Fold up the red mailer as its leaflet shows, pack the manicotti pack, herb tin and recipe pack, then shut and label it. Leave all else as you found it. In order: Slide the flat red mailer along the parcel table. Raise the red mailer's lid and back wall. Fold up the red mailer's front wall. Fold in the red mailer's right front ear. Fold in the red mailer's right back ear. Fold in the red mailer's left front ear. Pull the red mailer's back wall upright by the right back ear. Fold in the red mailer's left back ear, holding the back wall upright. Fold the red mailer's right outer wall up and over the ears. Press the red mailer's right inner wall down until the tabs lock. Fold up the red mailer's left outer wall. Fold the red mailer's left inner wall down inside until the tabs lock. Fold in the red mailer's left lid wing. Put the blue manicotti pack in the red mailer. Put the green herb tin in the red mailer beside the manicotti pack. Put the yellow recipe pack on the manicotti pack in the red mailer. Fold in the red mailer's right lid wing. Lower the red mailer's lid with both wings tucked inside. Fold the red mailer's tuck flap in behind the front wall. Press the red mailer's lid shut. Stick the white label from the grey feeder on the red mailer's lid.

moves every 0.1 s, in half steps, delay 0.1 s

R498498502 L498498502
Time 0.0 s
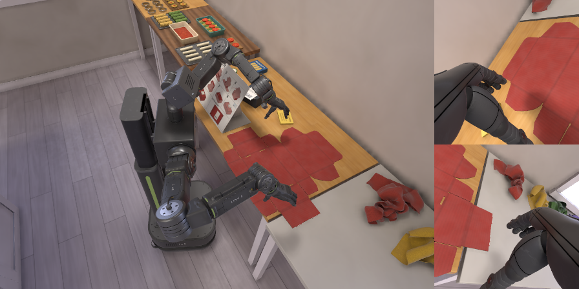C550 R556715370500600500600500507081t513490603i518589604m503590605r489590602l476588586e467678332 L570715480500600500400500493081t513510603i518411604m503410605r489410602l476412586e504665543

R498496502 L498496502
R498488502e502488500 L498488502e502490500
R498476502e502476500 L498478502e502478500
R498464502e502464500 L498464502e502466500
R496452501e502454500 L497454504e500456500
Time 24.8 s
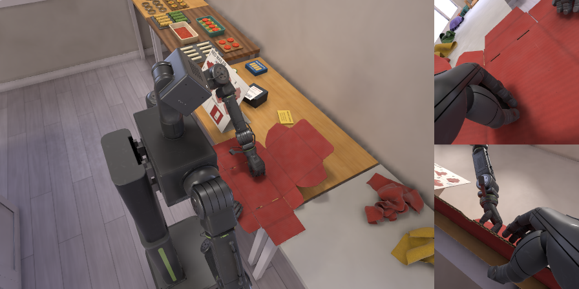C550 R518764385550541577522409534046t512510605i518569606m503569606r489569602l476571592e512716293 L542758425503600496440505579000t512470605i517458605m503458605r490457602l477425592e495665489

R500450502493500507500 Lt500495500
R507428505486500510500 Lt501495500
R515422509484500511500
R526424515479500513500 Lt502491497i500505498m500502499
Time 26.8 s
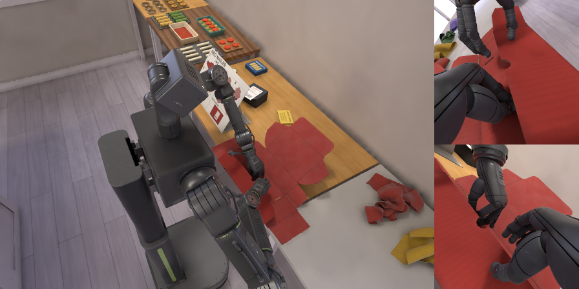C550 R545748401521591534549460577040t511516604i518568606m503568606r489569602l476570592e536704295 L543759425504600496440505580000t511459602i517463604m504460604r490458602l477427592e496666488

Rt501499502
Rt502498501
Rt502497501
Rt502496500 Lt507472481i498515491m500509495
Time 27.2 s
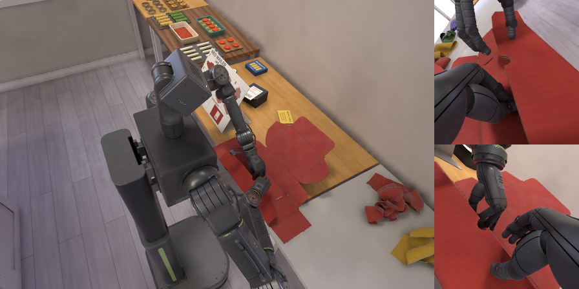C550 R545748402521591535549459577040t512515605i518568606m503568606r489569602l476570592e536704295 L543759425504600496440506579000t511459602i517463604m504459604r490458602l477427592e495666489

R502508500t502495500 Lt504479487i499511494m500506497
R502506500i500499500m500499500r500498500l500499500 Lt502487492i500506497m499504499l500499500
R499492492509498494500t501495500i500500499m500501500r501500500l500501500 L498502500t501495497i501501500m498501501
R498472479519492487500r500501500 L502500500t500504500i502497501m499499502l500498499
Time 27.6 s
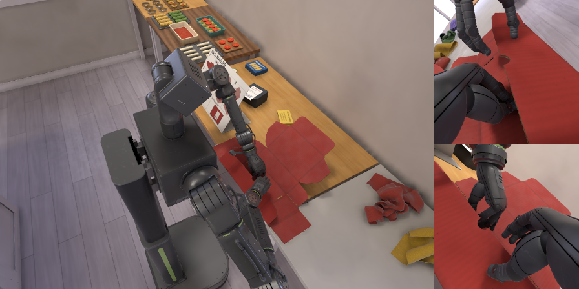C550 R545748402522590537548457576044t514511605i518568606m503568606r490568602l476570592e536704294 L543759425504600496440506579000t512459601i520463604m503460604r490458602l477426592e495666489

R487464469526490482500t500497500i500501500r500501500 L502500502i500496502
R474468463530492481500t498499499 L500500502
R460480460532496479500 L502496502500498500500t499501500m500498501
R450490461532500479500t497502499 L508492503500494500500
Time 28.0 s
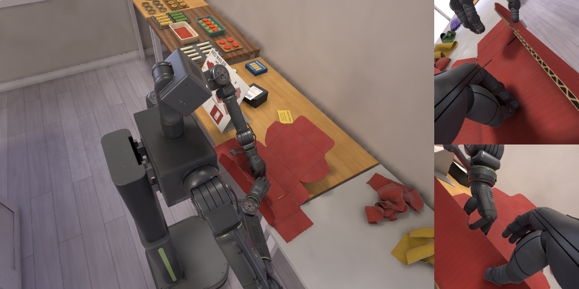C550 R542741397529580552539440570049t514507605i518569606m503569606r490569602l476571592e529700285 L544759425504600496439506579000t511463601i520460605m503459605r490458602l477427592e496665489

R457498470523500486500 L515490505500490500500
Rt499502500 L519492505500488502500
R491504494505500497500 L517502505500490502500
L510512502
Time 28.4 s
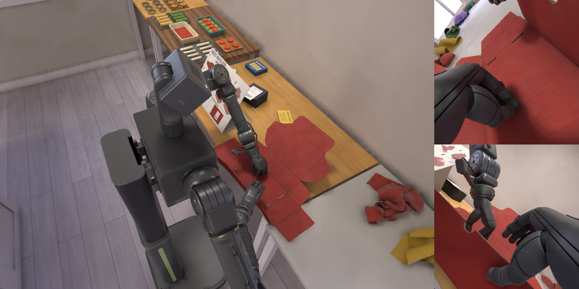C550 R537741393533573560535431564047t512509604i518569606m503569606r490569602l476571592e523700281 L547758426503600496435505576000t511463601i520459605m502458606r490458602l477427592e496665488

R498500500 L502520500
R498500500 L498520500i499501500
R514502511491500505500 L496518501m500499501
R538506527479500513500
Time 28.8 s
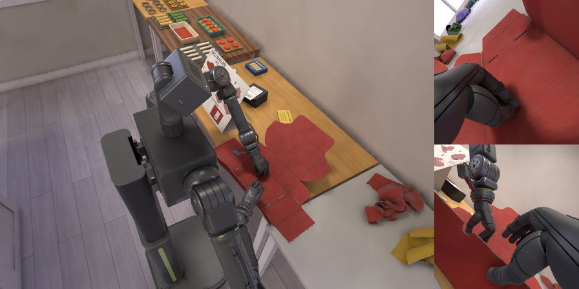C550 R537741393533573559536432564047t513509604i518569606m503569606r490569602l476571592e523700282 L548759426504600496434506575000t511463602i520460605m503459604r490458602l477427592e496667488

R554512538471500517500
R557518543466500518500
R554528540469500517500t500502501
R550536537473500515500 Lm499498502
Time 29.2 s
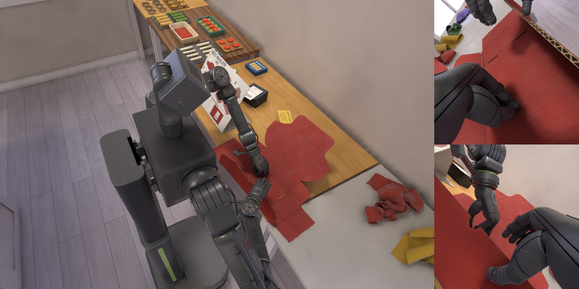C550 R547744399525586545542448575047t514509604i518569606m503569606r490569602l476571592e533701289 L548759426504600496434506575000t511464602i519460605m503460604r490458602l477426592e496667488

R543548530482500511500
R536554525t498502500
R526546515496500501500
L497518504
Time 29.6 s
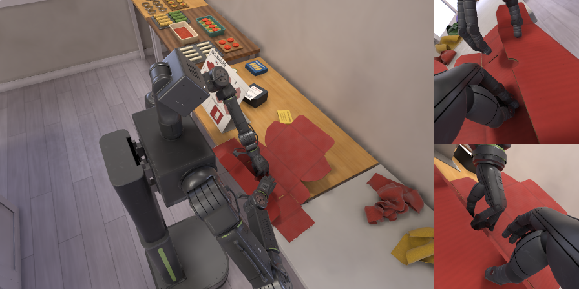C550 R551749402521591537544458579047t515509604i518569606m503569606r490569602l476571592e539701295 L547759426505600496434506575000t510464602i519460605m502459604r490458602l477426592e496667487

R506514503505500497500t496503500
R509504506500500502500 L509506506500500502500
Rt495500501
R511506508 Lt500500499m499497502
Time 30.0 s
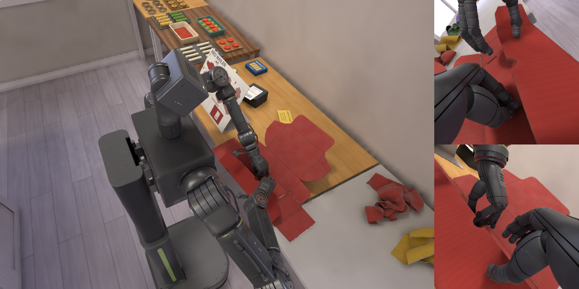C550 R552749403519592535545460580044t513512604i518569606m503569606r490569602l476571592e540701296 L548759426504600496434506575000t510464602i519461605m503460604r490458602l477426592e496667488

Rt496498501
hold
R497498495507498495500
R491476482522488488500t498497500 L500506500
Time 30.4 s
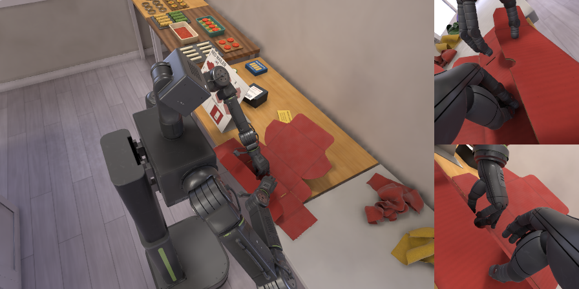C550 R552749403519591536544459580044t512512605i518569606m503569606r490569602l476571592e540701296 L548759427504600496434505575000t510464601i519460605m502460604r490458602l477426592e496667488

R477458468536482480500t498496500 L500508502
R457458454545484477500 L500510502
R440472449545490477500t499498500i500499500m501498500r500499500l501499500e362522429 L498514500
R437494444540496481500t501502500i500495500m501494500r500495500l501495500e350526441
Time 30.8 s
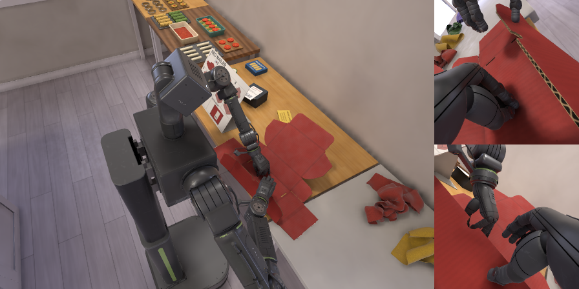C550 R547741397526578557532437571048t511508605i518568606m503569606r490569602l477571592e528700284 L549759426504600496434506575000t510465601i519461604m502461604r490458602l477426592e497666487

R443512441531500483500t502502500 L496514501
R447522444527500486500t502497500i500495500m500494500r500495500l500495500
R450526438524502488500i500494500m500494500r500495500l500496500
R452526426522508490500i500494500m500494500r500495500l500495500
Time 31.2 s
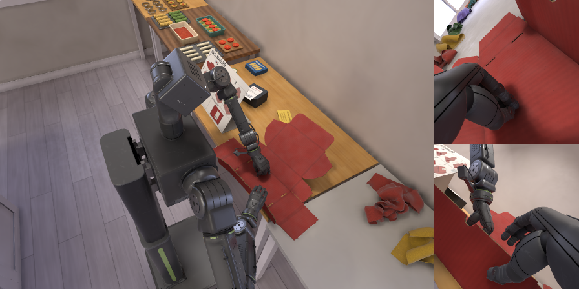C550 R538743388533564569526423559043t513507605i518562606m504561606r490563602l477565592e514699277 L549759426504600496434506575000t510465601i519461604m502461604r490458602l477426592e497667487

R461526414518518493500i500494500m500494500r500495500l500495500 Lt501500500
R470524405511528496500t500498499i500494499m500499499r500495500l500495500
R483518426504526499500t500498499i500494499r500495500l500495500
R492512456i500495500r500495500l500495500
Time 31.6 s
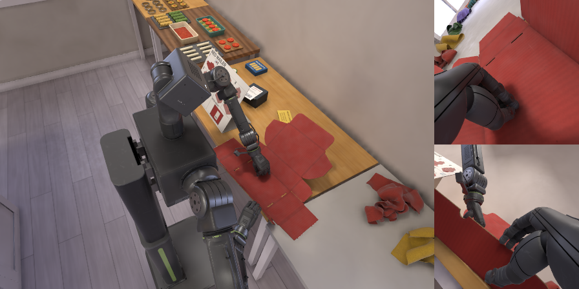C550 R533747373544557570530418548040t513504604i518555605m504558605r490557602l477559592e510695273 L549759426504600496434506575000t511465601i519461604m502461604r490458602l477426592e497667487

R499504486i500496500r500495500l500495500
Rt500499500i500496500r500495500l500495500
Ri500495500r500495500l500495500
Rr500494500l500495500
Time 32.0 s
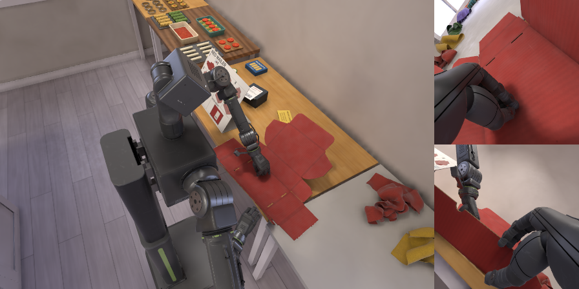C550 R533748371545557568531418548039t513503604i518549605m504559605r490551602l477552592e510694273 L549759426504600496434506575000t511465601i519461604m502461604r490458602l477426592e497667487

Ri500496500r500494500l500495500 Lt500499500
Ri500495500r500494500l500495500
Ri500495500r500495500l500495500
Rt500506500i500499500r500502500l500501500
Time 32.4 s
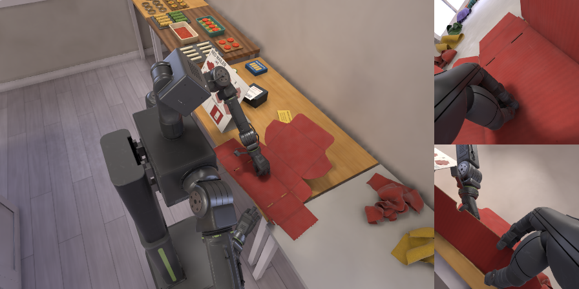C550 R533748371545557568532418548036t513503604i518544606m504559605r490544603l477546592e510694273 L549759426504600496434506575000t510465601i519461604m502460604r490458602l477426592e497667487

Rt501518499i499495497m500497499l500502500
Rt500506500i500498500m500498500r500499500l500498500
Rt500506500m500496500
Rt499506500m500497501
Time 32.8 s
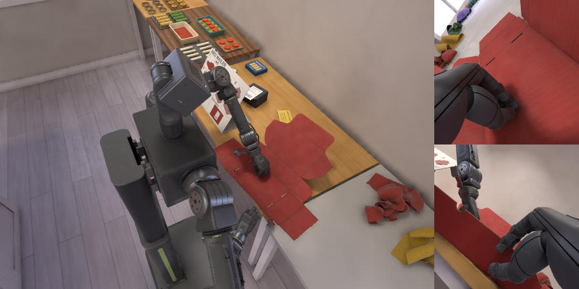C550 R533748371545557568532418548024t513513604i518542605m504556605r489544603l477545592e510694273 L549759426504600496434506575000t510465601i519461604m502460604r490458602l477426592e497667487

Rt500508500m500496500
Rt500508500m500496500
Rt500507500m500495500
Rt500507500
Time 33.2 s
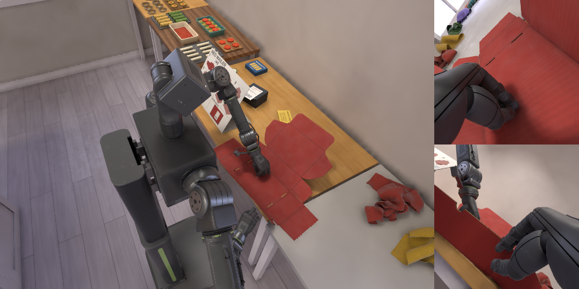C550 R533748371545557568532418548012t513522604i518541605m504551605r490543603l477544592e510694273 L549759426504600496434506575000t510465601i519461604m502460604r490458602l477426592e497667487

Rt500506500m500496500
Rt500506500m500495500
Rt500505500
Rt500505500m500495500
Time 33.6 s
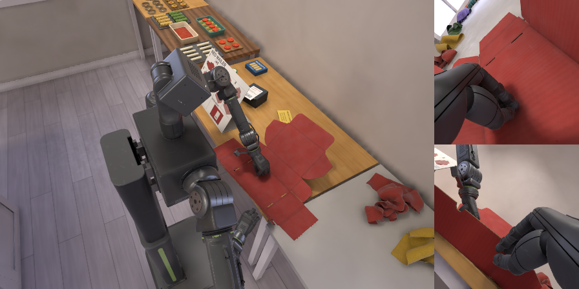C550 R533748371545557568532418548002t513529604i518541605m504546605r490543603l477544592e510694273 L549759426504600496434506575000t510465601i519461604m502460604r490458602l477426592e497667487

Rt500505500m500496500e472506497
Rt500505500e450508495
Rt500505500e434512496
Rt501510497i499495498m500497499e431512500
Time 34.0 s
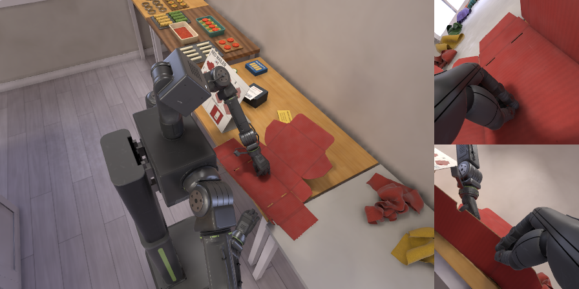C550 R533748371545557568532418548000t513533605i518542606m504542605r490543603l477544592e503695272 L549759426504600496434506575000t510465601i519461604m502460604r490458602l477426592e497667487

R504482501493496503500t503524488i498486494m500493497e453490490
R510446500478484512500t502519491i499488495m500494497e499442469
R517418507462470518500t501509496i499493497m500498499e542408459
R523410520456458519500t501499500i498499499m500501500e545416465
